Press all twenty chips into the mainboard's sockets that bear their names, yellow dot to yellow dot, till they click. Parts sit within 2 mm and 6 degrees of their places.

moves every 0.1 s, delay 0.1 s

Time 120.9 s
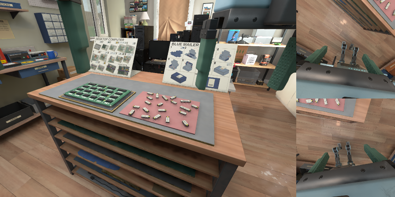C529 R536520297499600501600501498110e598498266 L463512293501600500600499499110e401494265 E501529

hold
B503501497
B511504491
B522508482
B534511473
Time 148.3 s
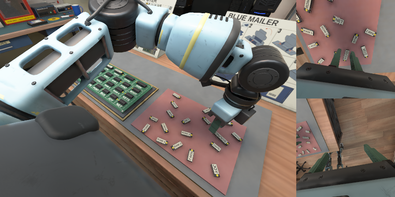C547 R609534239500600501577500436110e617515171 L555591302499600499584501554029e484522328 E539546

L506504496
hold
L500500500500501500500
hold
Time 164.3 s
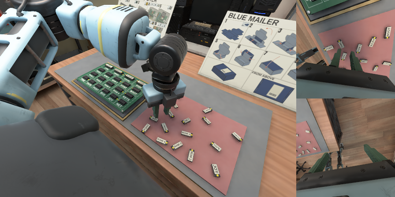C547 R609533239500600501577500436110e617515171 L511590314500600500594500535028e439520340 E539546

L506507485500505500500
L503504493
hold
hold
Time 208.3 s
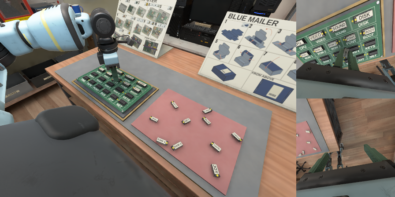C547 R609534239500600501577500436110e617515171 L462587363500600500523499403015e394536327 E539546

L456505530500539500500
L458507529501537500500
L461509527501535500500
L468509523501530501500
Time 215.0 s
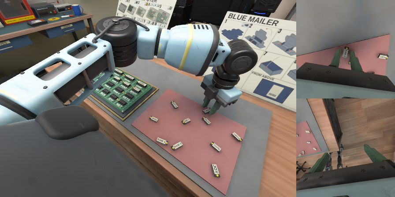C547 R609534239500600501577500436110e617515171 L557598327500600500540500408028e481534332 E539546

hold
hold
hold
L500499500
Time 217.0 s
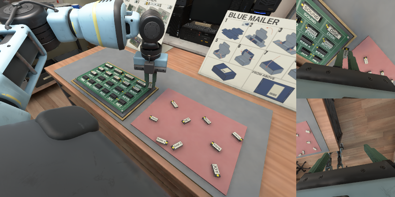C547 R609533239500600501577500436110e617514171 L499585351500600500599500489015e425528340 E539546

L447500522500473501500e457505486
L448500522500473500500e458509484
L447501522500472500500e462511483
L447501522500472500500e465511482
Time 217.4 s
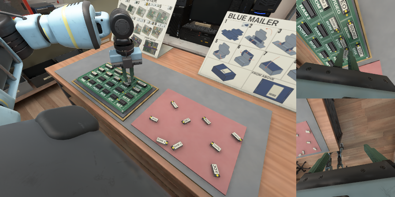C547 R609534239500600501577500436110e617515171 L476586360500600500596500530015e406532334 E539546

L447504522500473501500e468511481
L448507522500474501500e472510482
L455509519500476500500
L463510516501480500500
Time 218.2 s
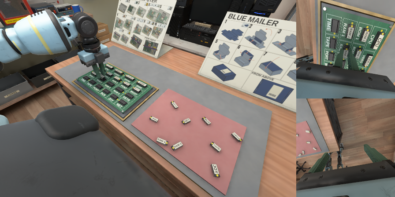C547 R609534239500600501577500436110e617515171 L443592374499600500563501578015e387540322 E539546

hold
hold
L501502500
L502503500
L501505499
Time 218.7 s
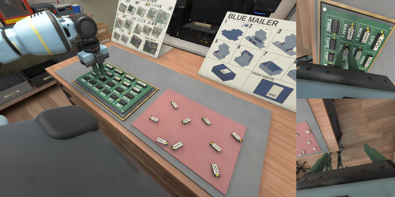C547 R609534239500600501577500436110e617515171 L443592374499600500563501578015e387540322 E539546

L500507499
L500510500
L500512500
L500514500500501500500
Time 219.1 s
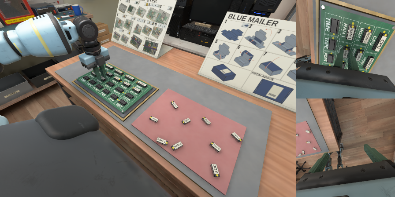C547 R609534239500600501577500436110e617515171 L443595374499600500563500578015e387540322 E539546

L500516500
L500510500
L500502500
L500500500
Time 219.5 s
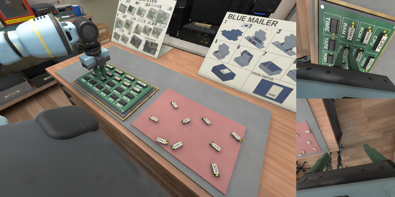C547 R609534239500600501577500436110e617515171 L443595374499600501563500578015e387541322 E539546

L500499500500500500513
hold
hold
hold
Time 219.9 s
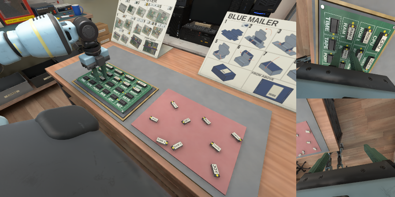C547 R609534239500600501577500436110e617515171 L443595374499600501563500578028e387541322 E539546

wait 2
L500493500
L500486500500501501500
L504484496500503500500
L509485491500506500500
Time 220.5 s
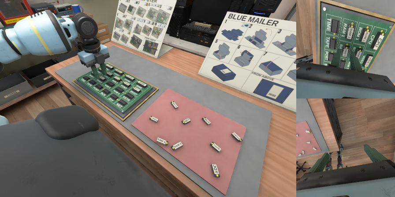C547 R609534239500600501577500436110e617515171 L443591374498600500564501577028e387540322 E539546

L517488482500512500500
L525491473500518500500
L533495465500524500500
L538498460499528500500
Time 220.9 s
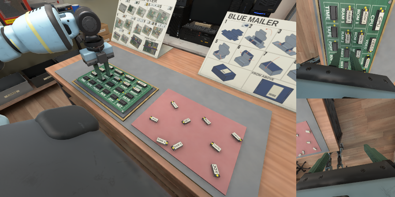C547 R609534239500600501577500436110e617515171 L452586365499600501579500562028e388539323 E539546

Re500501500 L541499458499530500500e516490512
L542500457499530500500
L541500457500530500500
L541501457499530500500
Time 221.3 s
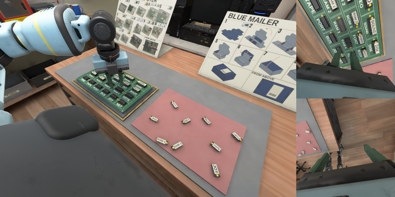C547 R609534239500600501577500436110e617515171 L470585346499600501598501522028e394535328 E539546

L540500458499529500500e535488518
L541500458499529500500e540486518
L541501458499530500500e545484516
L541501458499530499500
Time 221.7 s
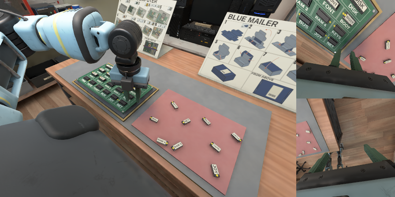C547 R610534239500600501577500436110e617515171 L488586328499600500597501477028e409531335 E539546

L541500458500529499500
L541500458500529499500
L541506458499530500500
L540510458499529500500e561496501
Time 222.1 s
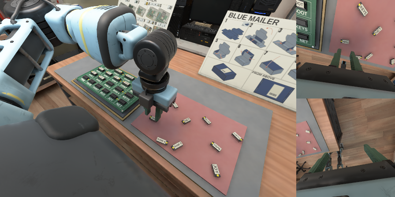C547 R609533239500600501577500436110e617515171 L506585309500600500578500437028e432525340 E539546

L536512463500525499500
L529513470500521499500
L520512480499515499500
L512508489500509500500
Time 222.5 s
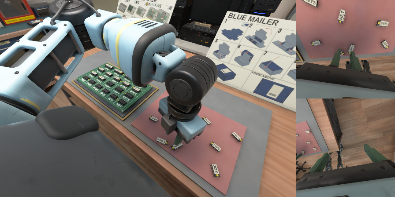C547 R609533239500600501577500436110e617515171 L520591294500600500551500414028e456525340 E539546

L506504495500504500500
hold
hold
hold
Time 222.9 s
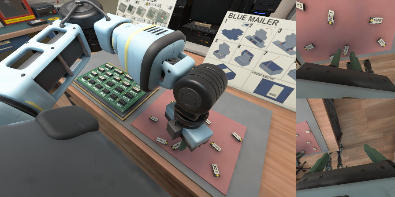C547 R609533239500600501577500436110e617515171 L523593292500600500546500411028e462527339 E539546

hold
L500505500
L500509499
L500511499
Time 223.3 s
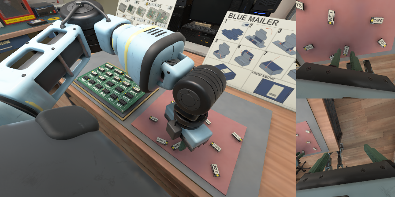C547 R609533239500600501577500436110e617515171 L522594292500600500546500411028e462527339 E539546

L500510500
L500506500
L500503500500500500481
hold
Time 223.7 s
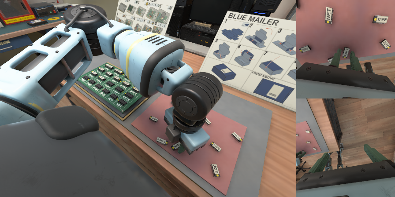C547 R609533239500600501577500436110e617515171 L523597292500600500546500411028e462529339 E539546

hold
hold
L500498500
L500492500500500500493
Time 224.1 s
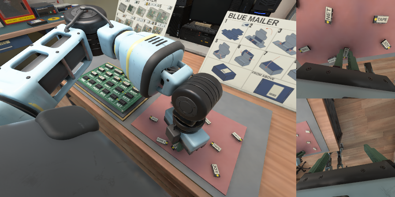C547 R609533239500600501577500436110e617515171 L522598292500600500546500411015e462530339 E539546

L499485501e496488499
L496481504500502500500
L492480508500505500500
L484483517500508500500
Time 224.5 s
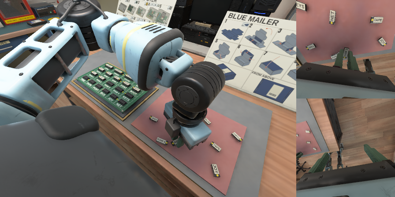C547 R609533239500600501577500436110e617515171 L521591293500600500544500410015e461526339 E539546

L476487526500512500500
L468492534500516500500
L463497540500518501500e443507503
L461500542500519501500e440508499
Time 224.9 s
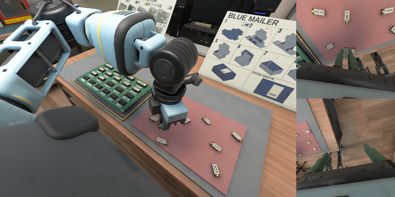C547 R609533239500600501577500436110e617515171 L510586306501600499526499403015e445526341 E539546

L461500542500520500500e442510494
L461500542500520500500e446510490
L461499543501520500500
L462499543501520500500
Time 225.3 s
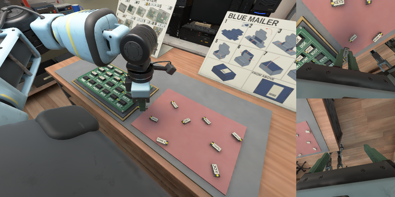C547 R609534239500600501577500436110e617515171 L493586324500600499497499400015e420530339 E539546

L461501542501520501500
L461501542501520501500
L462501542500520500500
L462503543500520500500
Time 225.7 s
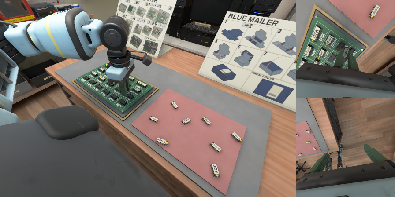C547 R609534239500600501577500436110e617515171 L476587343500600499468499405015e401536332 E539546

L462506542501520500500
L467509537501518500500
L473510531501515500500
L481508521501510501500
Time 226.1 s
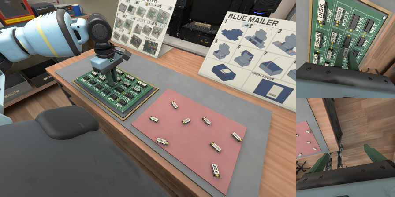C547 R609534239500600501577500436110e617515171 L460590359500600499444499417015e392539326 E539546

L489505513500506501500
L495503506500503500500
hold
hold
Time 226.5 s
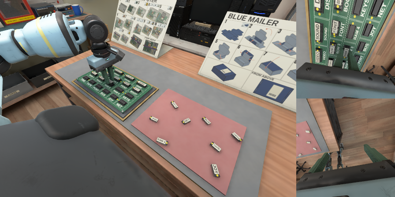C547 R609534239500600501577500436110e617515171 L455592364499600499437499422015e390540325 E539546

hold
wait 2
L501499500
hold
hold
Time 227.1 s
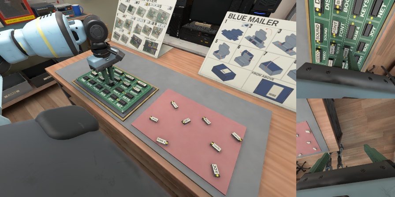C547 R609534239500600501577500436110e617515171 L456592364499600500437499422015e390540325 E539546

hold
L500502499
L499504499
L499506500
L500507500
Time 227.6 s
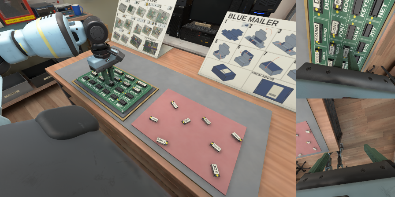C547 R609534239500600501577500436110e617515171 L455593364499600500437499422015e390540325 E539546

L500509500
L500511500500501500500
L500514500
L501515500
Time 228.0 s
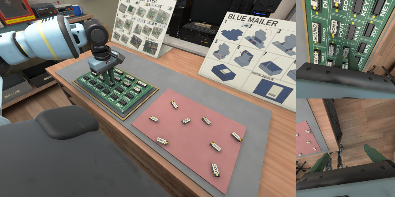C547 R609534239500600501577500436110e617515171 L455595365499600500437500422015e390541325 E539546

L500510500
L500502500
L500500500
L500499500499500500513
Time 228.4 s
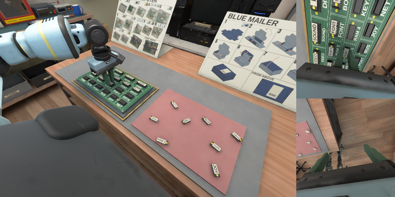C547 R609534239500600501577500436110e617515171 L455595364499600500437499422015e390541325 E539546

hold
hold
hold
hold
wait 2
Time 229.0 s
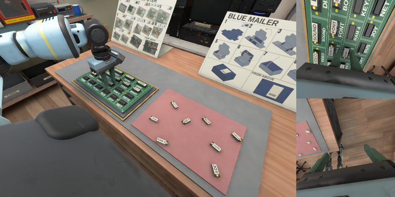C547 R609534239500600501577500436110e617515171 L455595364499600499437499422028e390541325 E539546

L500493500
L501487499
L504484495e501494501
Re499498499 L508485490501499500500e502493501
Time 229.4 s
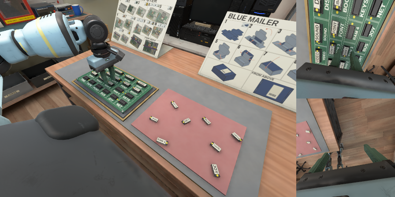C547 R609534239500600501577500436110e617515171 L456591364499600499437499422028e390541325 E539547

L515488481501498500500
L522492471500497500500
L530494463499496500500
L535498457499495500500
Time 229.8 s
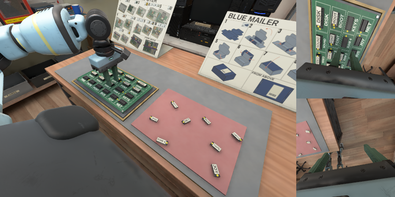C547 R609534239500600501577500436110e617514171 L464586354500600500440500420028e392538326 E539546

L537500454500495500500
L537500454500495500500e529491516
L538500454499495500500e534487517
L538500454499495500500
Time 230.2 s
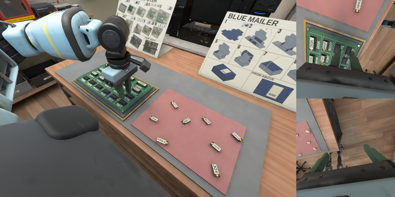C547 R609534239500600501577500436110e617514171 L480586335500600500446500416028e401536332 E539546

L537501454500495500500
L537502454500495500500
L537506454499495499500e555488511
L537510455499495499500
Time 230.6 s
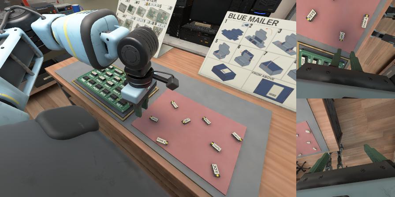C547 R609533239500600501577500436110e617514171 L496586314499600500452500412028e421530339 E539546

L533512461500495500500
L527513468500496500500
L519511478
L511508486499499499500
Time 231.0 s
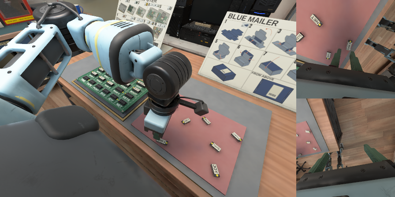C547 R609534239500600501577500436110e617514171 L510592298499600500457500410028e445528341 E539546

L505504494
hold
hold
hold
hold
